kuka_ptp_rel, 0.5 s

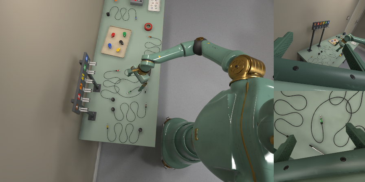R joints 26 47 -37 90 -142 73 -37, 485 -300 946, 33 27 -90, 64 -77 0, 110. L joints 1 43 62 120 -92 106 -60, 305 405 1388, 66 -75 -7, -75 -66 1, 110. Torso joints 488. Base. Camera 434 101 2043, 3 -30 -95, -99 -10 0

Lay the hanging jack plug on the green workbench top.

END
